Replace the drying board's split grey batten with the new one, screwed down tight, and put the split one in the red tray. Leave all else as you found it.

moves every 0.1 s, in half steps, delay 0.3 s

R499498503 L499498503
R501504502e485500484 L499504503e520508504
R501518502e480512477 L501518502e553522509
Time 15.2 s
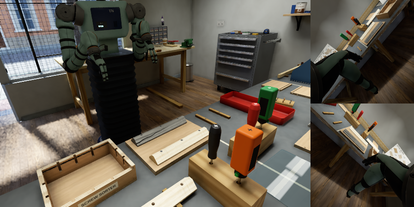C525 R433566475500600500549500413081t513490603i518589604m503590605e370562530 L492558523500600500451500587081t513510603i518411604m503411605e469564596

R499534503e490532486 L501534502e574536510
R501544502e497546497 L501546502e583540512
R500548500e497548499 L500548500e585536511
R501542502e500546500 L501542502e579530505
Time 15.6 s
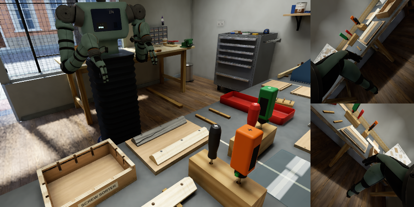C525 R432570475500600500549500413081t513490603i518589604m503590605e367562528 L492562523500600501451500587081t513510603i518411604m503410605e474566598

R499532503e506544498 L499532503e549532495
R499516503e513540496 L499516503e510536484
hold
hold
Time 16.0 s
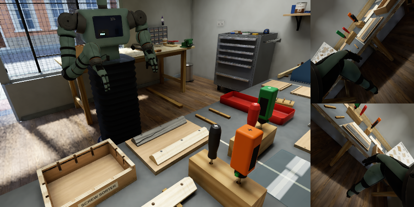C525 R433581475500600500549500413081t513490603i518589604m503590605e367575528 L492573523500600500451500587081t513510603i518411604m503411605e495576600

hold
hold
hold
R515488493t500504501i500496501m500496500
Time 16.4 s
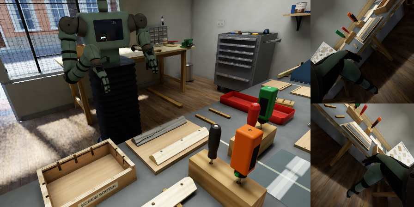C525 R433582475500600500549500413081t513490603i518589604m503590605e368578527 L492574523500600500451500587081t513510603i518411604m503411605e494578598

R531476484m500495500e526486463
R549462474t500504501i500495501m500495500e535474443
R563452468499498498500t500506500i500494500m500495500e546462431
R571446465501498497500m500495500e552452430
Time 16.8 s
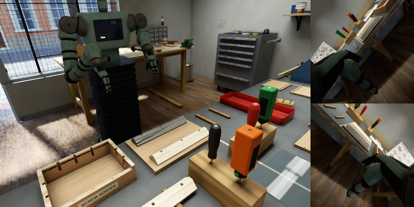C525 R436579473500600500549500413081t513492604i518586605m503587605e371576524 L492574523500600500451500587081t513510603i518411604m503411605e494578598

R573444465501500497500t500504501i500499500m500499500e560448437
R574440462t500516501i500491501m500494500e555438435
R576440462499498496500t500501500i500499500m500498500e554434439
R576442462e559434454
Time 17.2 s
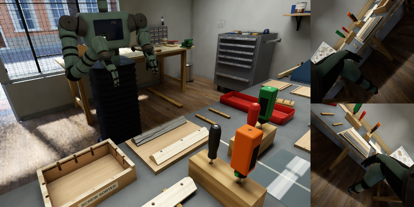C525 R449570466500600501549501413070t513498604i518580605m503582605e380569512 L492574523500600500451500587081t513510603i518411604m503411605e494578598

R574442462501500496500i500504499e555426456
R574442462e547416454
R570444464499498496500e548418466
R561450468499498496500e547430481
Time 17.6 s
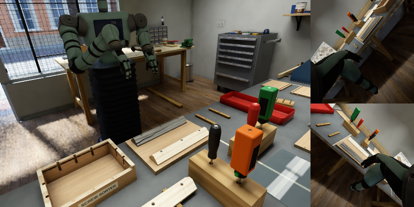C525 R468556456502600502550501413066t513501605i518579605m503579605e396551497 L492574523500600500451500587081t513510603i518411604m503411605e494578598

R549460476e535436485
R535470483e520446483
R522478489e512462490
R511488495
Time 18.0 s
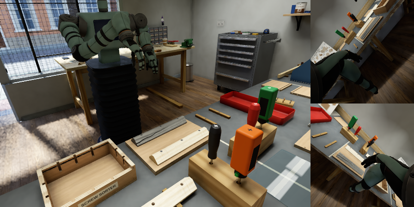C525 R482546449502600503550501414067t513499605i518580605m503579605e406534492 L492574523500600500451500587081t513510603i518411604m503411605e494578598

hold
R498498501499500498500
hold
hold
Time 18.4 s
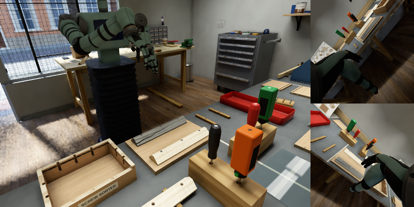C525 R486544447503600502550500414067t513499605i518580605m503579605e408529490 L492574523500600500451500587081t513510603i518411604m503411605e494578598

B504502501
B512505501
B520508502
B528511504
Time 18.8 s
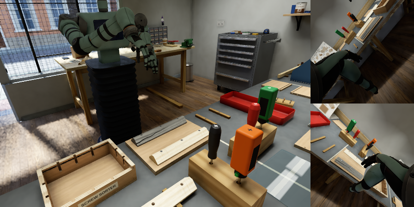C525 R486544447504600502550500414067t513499605i518580605m503579605e409529490 L493574523500600500451500587081t513510603i518411604m503411605e494578598

B535514505
R504500499 B542517505
B548519506
B553521507
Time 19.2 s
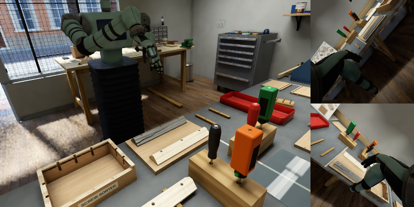C525 R495544441504600502551500414067t513499605i518580605m503579605e416529485 L501574517500600500451500587081t513510603i518411604m503411605e501578593

B557523507
B560524507
B563525508
B564526508
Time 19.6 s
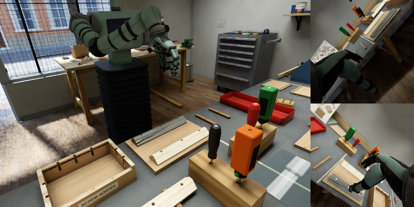C525 R516544428504600502553500415067t513499605i518580605m503579605e435529471 L521574504500600500449500586081t513510603i518411604m503411605e518578581

B563526508
B562525508
B560524507
B556522507
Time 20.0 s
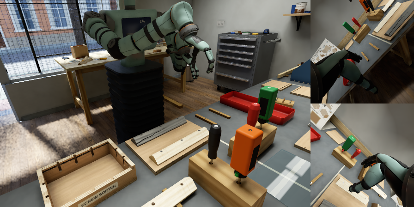C525 R544544411504600502555500416067t513499605i518580605m503579605e461529453 L547574488500600500447500585081t513510603i518411604m503411605e541578565

B552521507
B547519506
B540516505
B534513504
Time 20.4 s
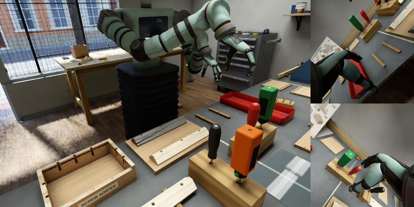C525 R570544397503600502557500418067t513499605i518580605m503579605e486529436 L571574473500600500445500583081t513510603i518411604m503411605e564578550

B526510503
B518508502
B510504501
hold
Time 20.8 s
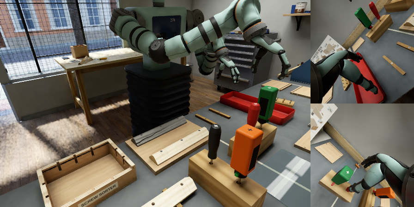C525 R587544387503600502558500418067t513499605i518580605m503579605e504529425 L587574464500600500444500583081t513510603i518411604m503411605e580578540

hold
hold
hold
hold
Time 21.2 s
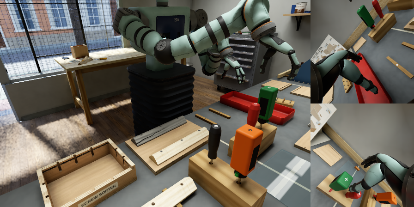C525 R591544386503600502558500419067t513499605i518580605m503579605e509529421 L590574462500600500444500583081t513510603i518411604m503411605e584579537

hold
hold
hold
hold
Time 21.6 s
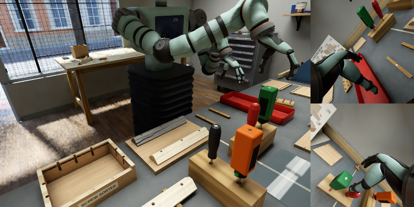C525 R590544385503600502558500419067t513499605i518580605m503579605e509529421 L590574462500600500444500583081t513510603i518411604m503411605e585578537

hold
R499512509
R498526515
R496526516
